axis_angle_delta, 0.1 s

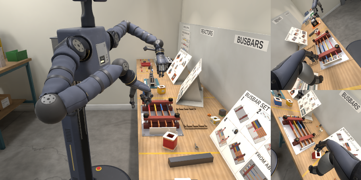R 367 -161 1073, -1 0 -100, 71 70 0, 57, tips 15 11 124, 24 83 125, 7 83 125, -10 40 66, -22 39 59. L 383 359 1073, 0 0 -100, -42 91 0, 57, tips 15 -11 124, 24 -83 126, 6 -83 125, -10 -40 66, -21 -39 59. Base. Camera 568 -981 1464, -25 90 -36, 97 26 -1

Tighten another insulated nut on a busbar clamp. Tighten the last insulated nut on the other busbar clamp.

done
